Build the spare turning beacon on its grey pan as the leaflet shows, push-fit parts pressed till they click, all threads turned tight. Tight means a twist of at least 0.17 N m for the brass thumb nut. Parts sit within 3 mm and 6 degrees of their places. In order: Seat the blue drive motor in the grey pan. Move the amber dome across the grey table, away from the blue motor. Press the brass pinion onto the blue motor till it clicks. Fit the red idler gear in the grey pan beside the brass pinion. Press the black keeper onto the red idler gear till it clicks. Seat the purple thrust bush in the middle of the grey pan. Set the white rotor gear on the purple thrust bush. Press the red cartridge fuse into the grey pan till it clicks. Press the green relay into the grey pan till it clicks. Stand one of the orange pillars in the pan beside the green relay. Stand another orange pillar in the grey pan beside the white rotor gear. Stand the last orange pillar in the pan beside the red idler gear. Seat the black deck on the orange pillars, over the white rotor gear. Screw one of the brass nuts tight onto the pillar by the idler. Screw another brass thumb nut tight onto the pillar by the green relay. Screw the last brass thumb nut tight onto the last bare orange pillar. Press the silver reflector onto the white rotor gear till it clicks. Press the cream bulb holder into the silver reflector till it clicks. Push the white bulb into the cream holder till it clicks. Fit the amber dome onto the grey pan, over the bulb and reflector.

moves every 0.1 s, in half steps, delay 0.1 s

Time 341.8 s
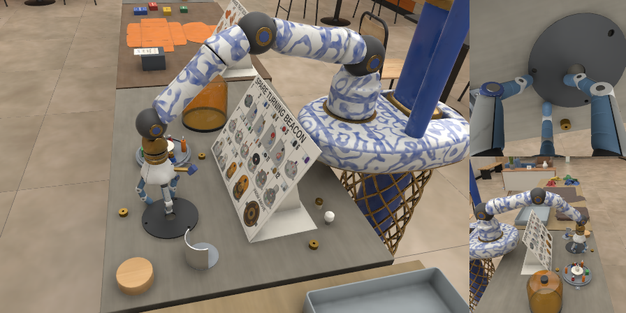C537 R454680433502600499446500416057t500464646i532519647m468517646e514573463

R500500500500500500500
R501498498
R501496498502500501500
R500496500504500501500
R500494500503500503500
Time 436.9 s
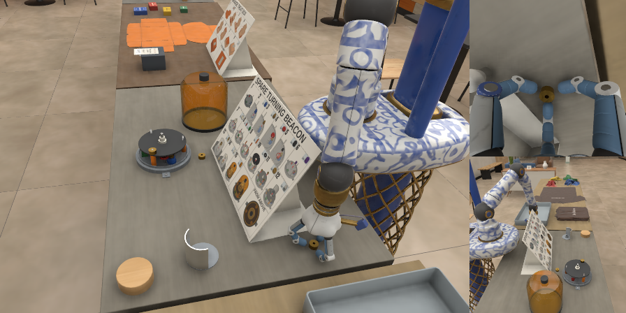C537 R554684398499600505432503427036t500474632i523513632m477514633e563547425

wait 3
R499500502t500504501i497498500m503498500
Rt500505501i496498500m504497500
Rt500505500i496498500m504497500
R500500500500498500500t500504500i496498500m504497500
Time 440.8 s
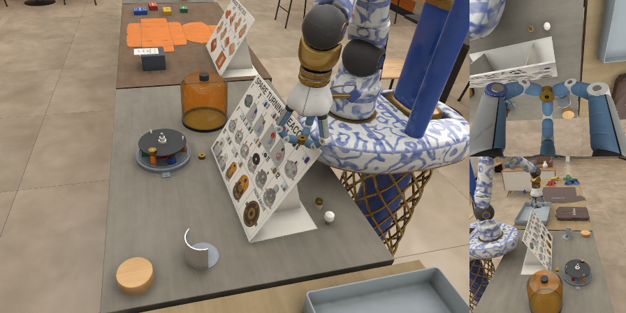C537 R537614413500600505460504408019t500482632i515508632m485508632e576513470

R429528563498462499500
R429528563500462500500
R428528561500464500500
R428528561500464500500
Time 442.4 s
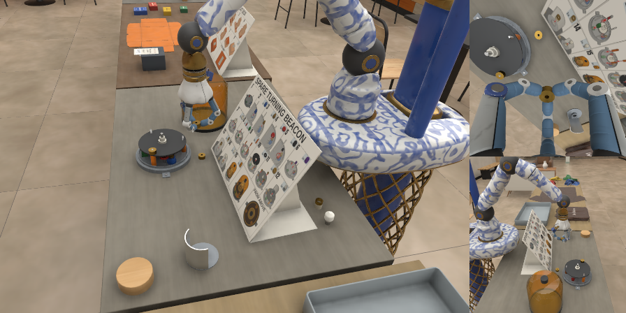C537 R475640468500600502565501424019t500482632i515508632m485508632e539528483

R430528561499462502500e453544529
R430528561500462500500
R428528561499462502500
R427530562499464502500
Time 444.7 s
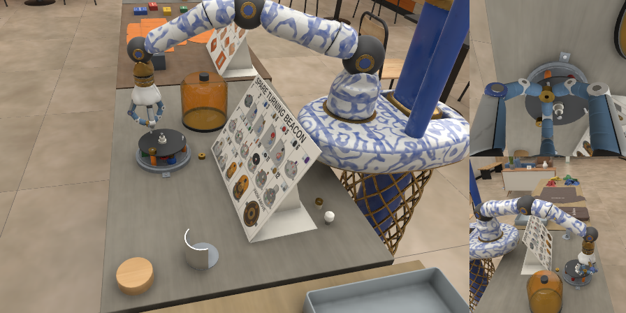C537 R436662503500600500599500486019t500482632i515508632m485508632e512570503

R502508501
R503508499
R501508498
R500506500
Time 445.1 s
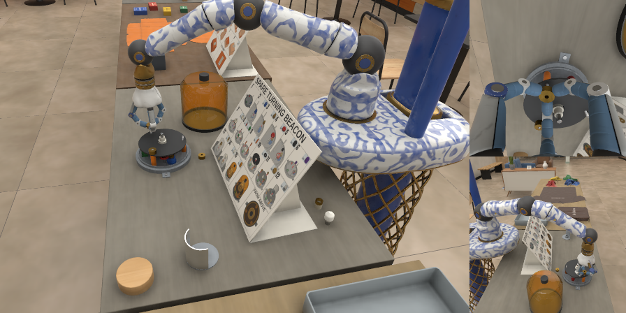C537 R436664503500600500599500486019t500482632i515508632m485508632e512571504

R500506500
R500506500
R500504500
R500504500
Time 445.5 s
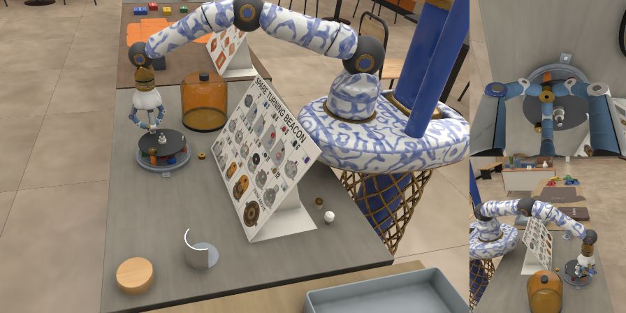C537 R436665503500600500599500486019t500482632i515508632m485508632e511572503

R500504500
R500504500
R500504500
R502506501
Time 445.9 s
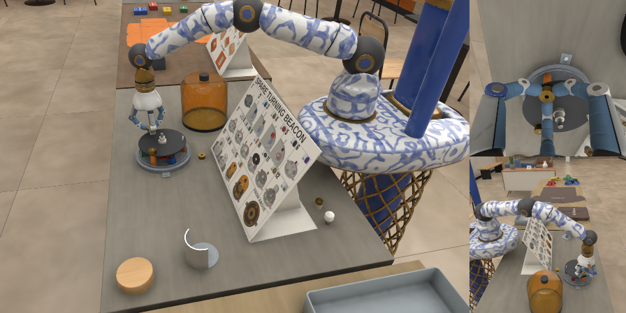C537 R436666503500600500599500486019t500482632i515508632m485508632e511573503

R500508500
R500506500
R500504500
R500502500
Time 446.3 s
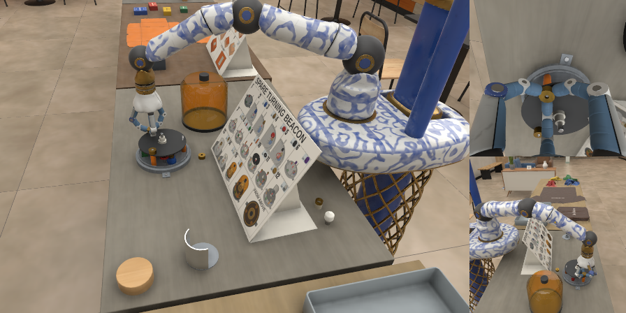C537 R436668503500600500599500486019t500482632i515508632m485508632e511574503

R500504500
hold
R500504500
R500506500
R500500500i497498499m505497497
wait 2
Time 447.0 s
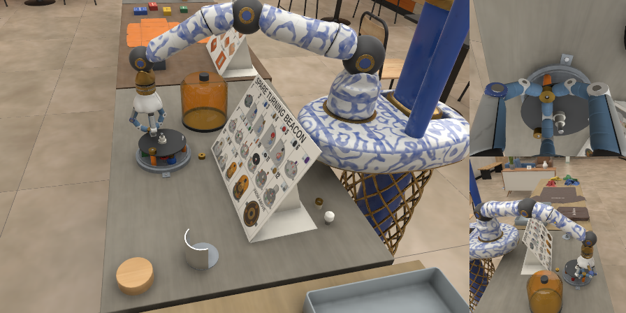C537 R436668503500600500599500486018t500482632i515508632m485508632e511574503

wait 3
R500500500500506500500
R499500502500544500500t500505497i493497496m508496495
R499500502500584500500t500506497i491495495m510494494
R499500502501604498500i491496494
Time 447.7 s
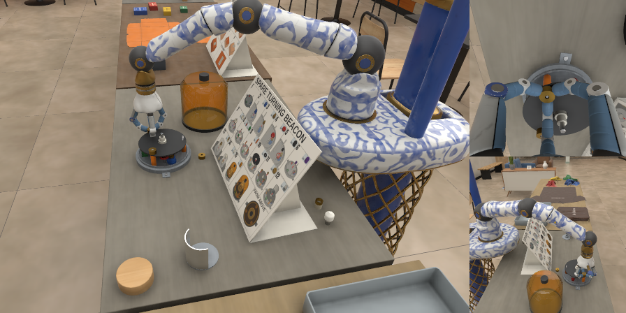C537 R436668503500600500596500473018t500482632i515507632m485509631e511573503

R499500502501606498500t500506497
R499502502501606498500m510493493
R499502502500606500500
R499500502500608500500i491495494
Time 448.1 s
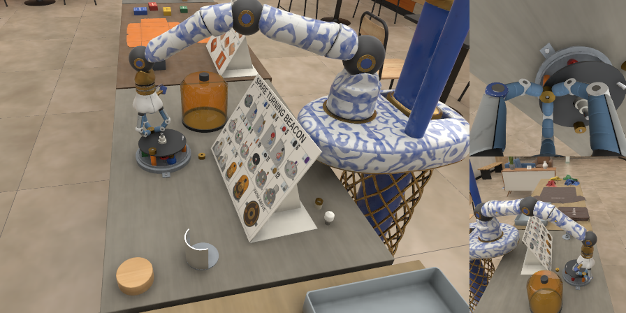C537 R436668503500600500550500413018t500483631i515508632m485509632e511573500

R499500502501608498500
R501502503501606498500
R501502503501606498500
R500502504501606498500
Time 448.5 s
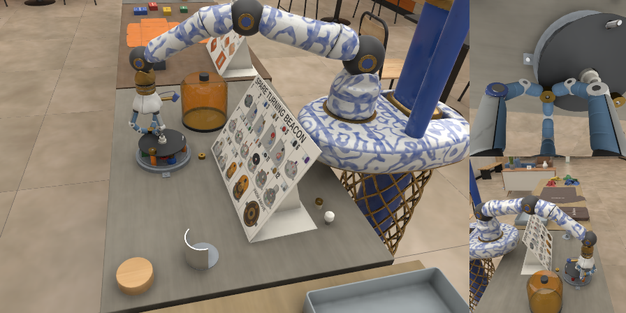C537 R436668502500600500463500407018t500483632i515508632m485509632e510572495

R500500504501606498500
R500500504501608498500
R500502504501608498500i489496494
R500502504500606500500
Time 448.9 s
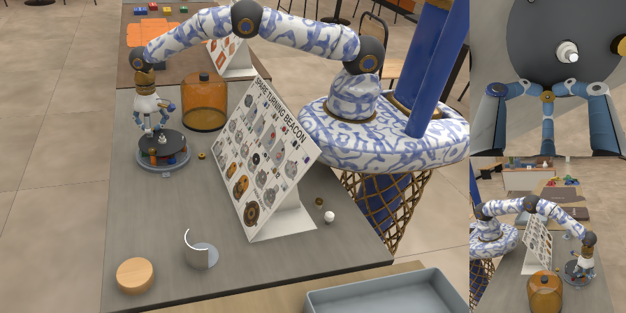C537 R436668502500600500412500453018t500483632i515507632m486509631e510573492

R500500504500606500500
R500502504501608498500
R500502504501606498500
R502500505500606500500
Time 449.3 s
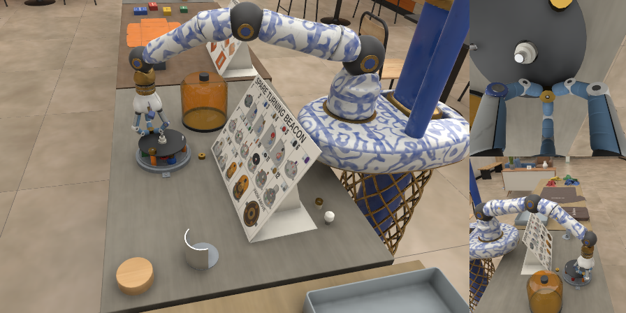C537 R436668502500600500405500530018t500483632i515507632m486509631e510574489

R503500503500608500500
R503502503501608498500e498512478
R503502503501606498500
R501500503503606499500
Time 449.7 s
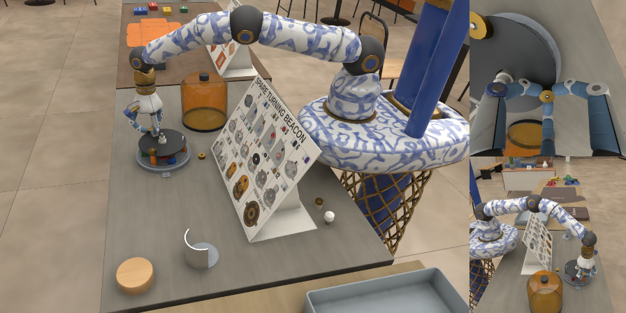C537 R436668502500600500455500589018t500482632i515507632m486508631e510575485

R501500503500606500500
R501502503500606500500
R501502503501608498500
R501500503501608498500
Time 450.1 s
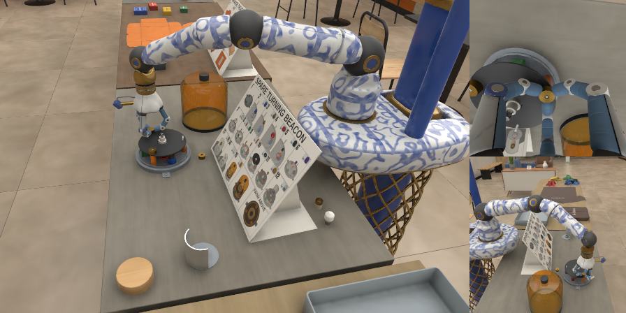C537 R436668503500600500532500595018t500482632i515507632m485508632e509577482

R501500503502606501500
R501500503502606501500
R501500503501606498500
R499500502501608498500
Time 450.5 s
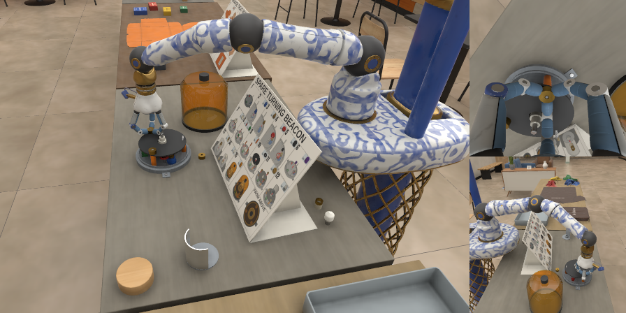C537 R436668503499600500590500544018t500482632i514507632m485508632e510578479

R499500502500600500500
R499500502500562500500
R499500502500522500500
hold
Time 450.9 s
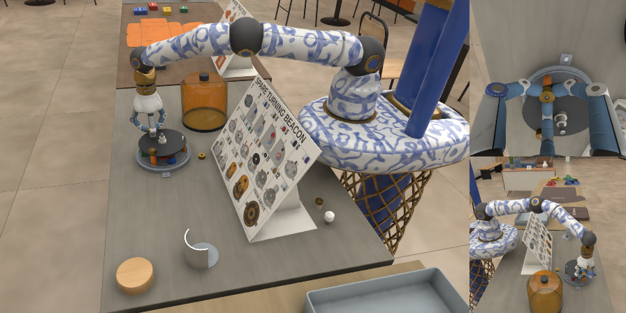C537 R436668503500600500598500479018t500482632i514508632m485508632e509580477

hold
Rt500504497i493497495m508495495
Rt500501499i497499498m503498498
Rt500499500i501500500m499500500
Rt500498500i501500500m499500500
R499502502501496498500t500498500i502501500m499501500
R499502502500490500500t500497500i502501500m499501500
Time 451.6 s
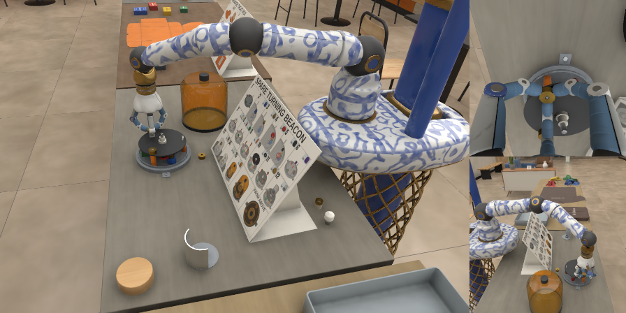C537 R436668503500600500597500478021t500481632i515509632m483509632e509580477

R499500502500456500500t500495500i506503500m496503500
R500498500500418500500t500495501i506503501m495503500
R500498500500398500500m495503500e500494504
R501498498500394500500i502502500m498501500
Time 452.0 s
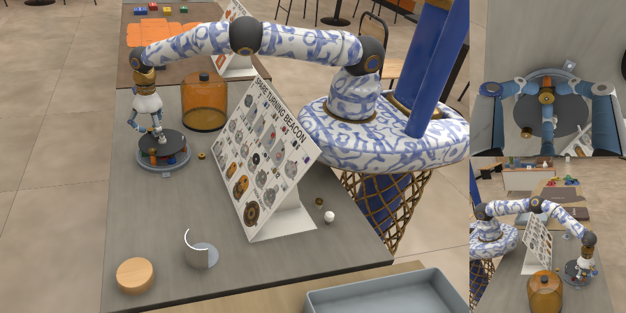C537 R436668503500600500598500519032t500476632i520511633m478512632e509579479

R501500498500392500500i501501500
R500500500497394501500m501500500
R502500501497394501500
R500498500500392500500
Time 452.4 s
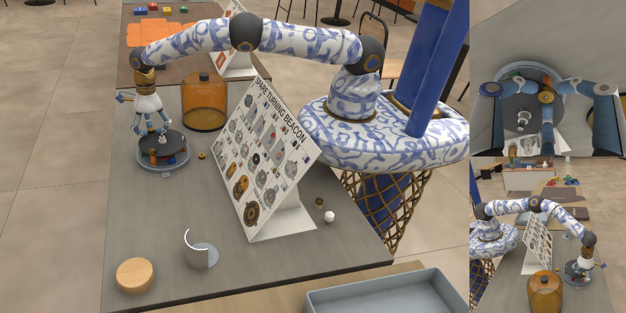C537 R436668503500600500555500584035t500475633i522513633m477513632e509578481

R500498500500392500500
R500500500500394500500
R500500500499394502500
R500498500499394502500
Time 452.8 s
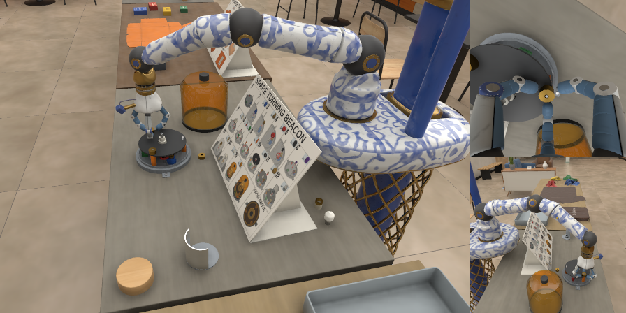C537 R436668503500600500478500598034t500475633i522513633m478513632e509576484

R500498500500394500500
R502500501500394500500
R501500498498394499500e500500511
R500498500500392500500
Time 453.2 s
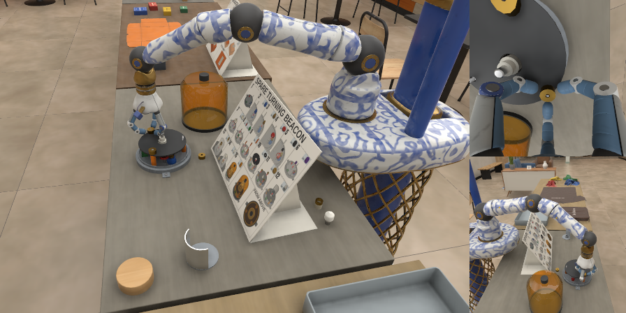C537 R436668503500600500415500552034t500475633i522513633m478513632e510574487

R500498500500392500500
R500498500500394500500
R500498500500394500500
R500500500500394500500
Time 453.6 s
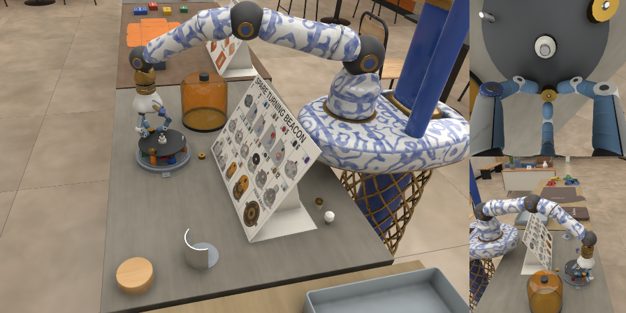C537 R436668503500600500403500475034t500475633i522513633m478513632e510573490

R500500500497392501500
R500500500497394501500
R502498501500394500500
R501498498500392500500
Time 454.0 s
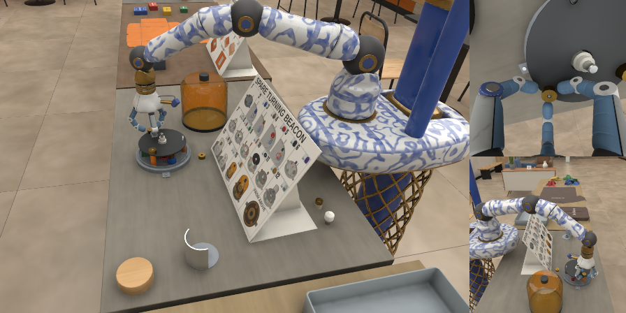C537 R436668503500600500450500413034t500475633i522513633m478513632e510573494

R500500500499392502500
R500500500499394502500
R500498500500394500500
R501498498500394500500
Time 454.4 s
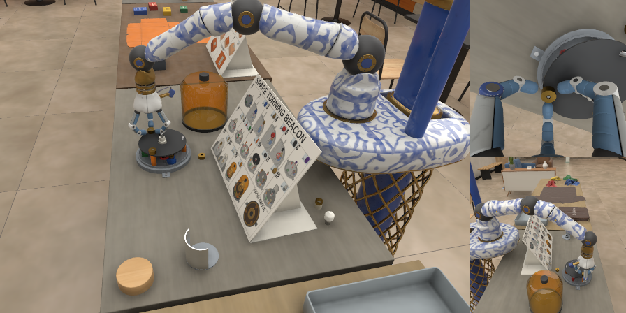C537 R436668503500600500528500404034t500475633i522513633m478513632e511572498

R500500500499394502500
R502500501499392502500
R502500501500392500500
R500498500500400500500
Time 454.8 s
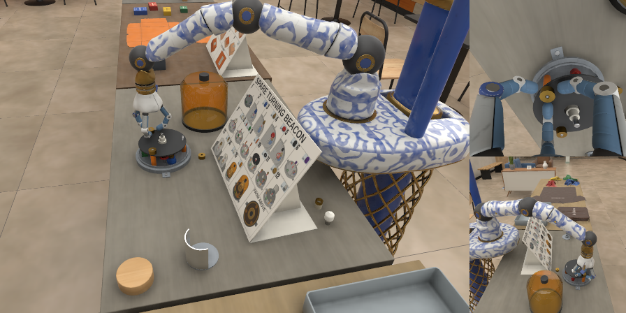C537 R436668503500600500588500453034t500475633i522513633m478513632e511573502

R500498500499438502500
hold
R500500500500498500500
hold
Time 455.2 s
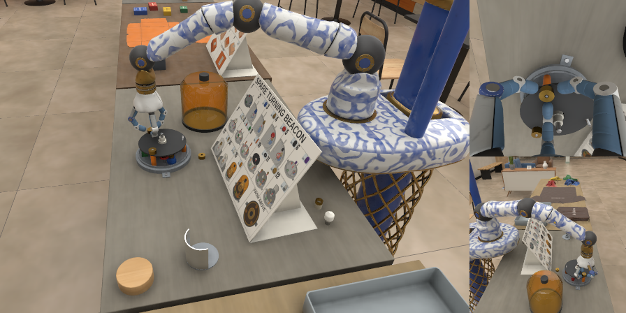C537 R436668503500600500599500489034t500475633i522513633m478513632e511573504

hold
Rt500503500i498499500m502499500
Rt500505500i496497500m504498500
R500498500500502500500i496497500m504498500
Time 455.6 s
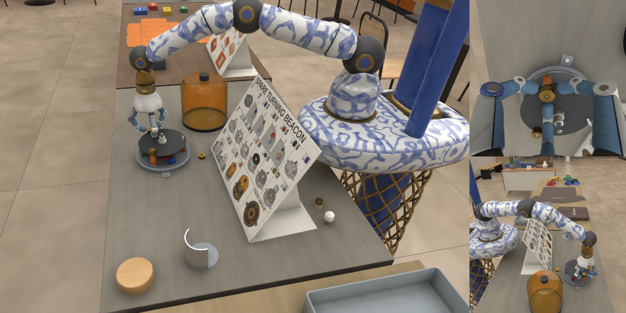C537 R436668503500600500599500489032t500477633i521512633m479512632e511573504

Rt500504500i496497500m504498500
Rt500503500i495498500m504497500
R500500500500502500500t500503500i495498500m504497500
Rt500498500i495498500m504497500
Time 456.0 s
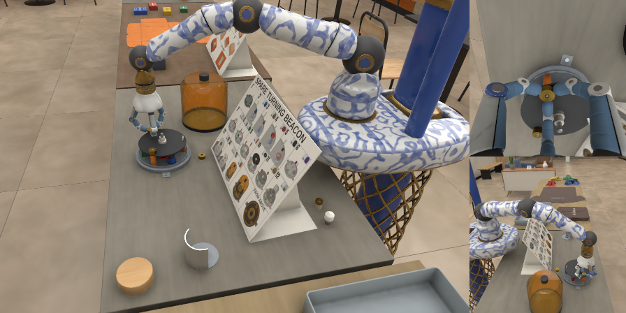C537 R436668503500600500599500488021t500481633i515509633m483510633e511573504

R500500500500508500500t500500499i499499499m501499499
R500500500500542500500t500504497i496497496m505497496
R500500500500580500500t500507496i491495493m509495494
R500500500500602500500t500508496i489495493m511493493
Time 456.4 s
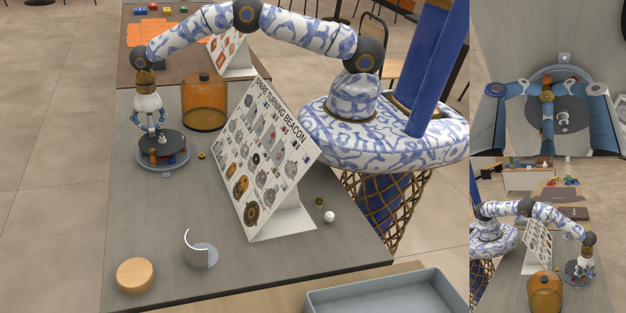C537 R436668503500600500594500466018t500482632i515507632m485509632e511573504

R500500500501606498500m510493493
R500500500501608498500
R500500500501606498500
R499500502500606500500e496500477
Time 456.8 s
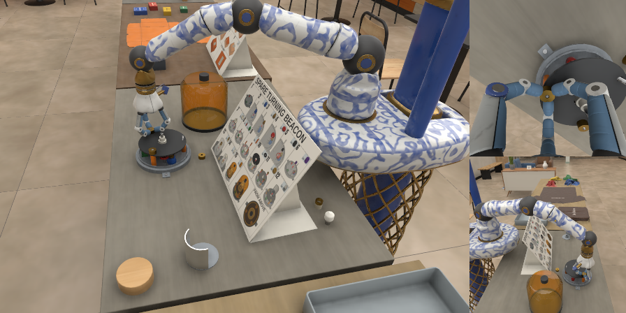C537 R437668503500600500542500409018t500483632i514507632m485510632e511572500

R499500502500606500500
R499500502501608498500
R499500502501608498500
R499500504501608498500i488496493
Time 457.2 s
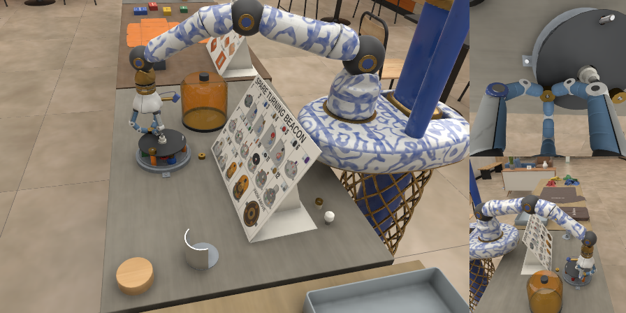C537 R437668502500600500465500406017t500483632i515507632m485510632e510572496

R499500504500608500500
R499500504500606500500
R500500504501606498500
R500500504501608498500
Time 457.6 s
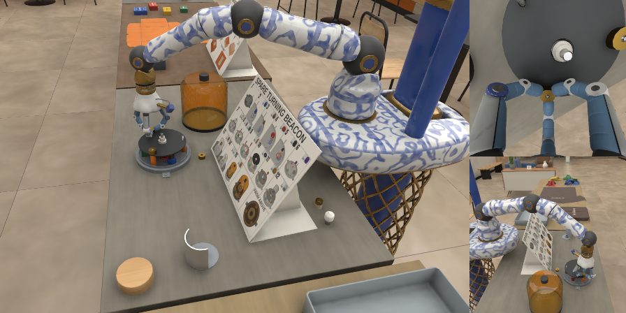C537 R436668502500600499408500460017t500483632i515507632m485510632e510573492

R500500506503608499500
R500500506503606499500
R500500506500606500500
R502500505500606500500
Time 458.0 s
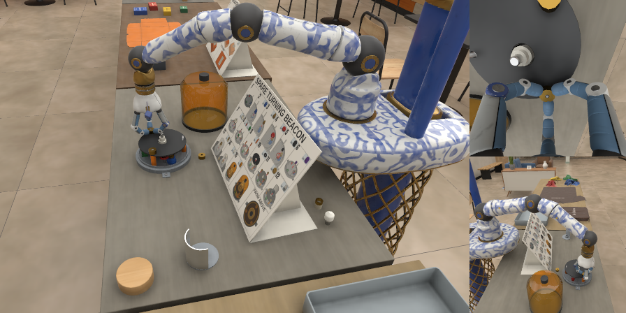C537 R436668502500600500408500538017t500483632i515507632m486510632e510574488

R502500505501606498500
R502500505501608498500t500506496i487497492m509492493
R502500505502608501500
R502500505502606501500
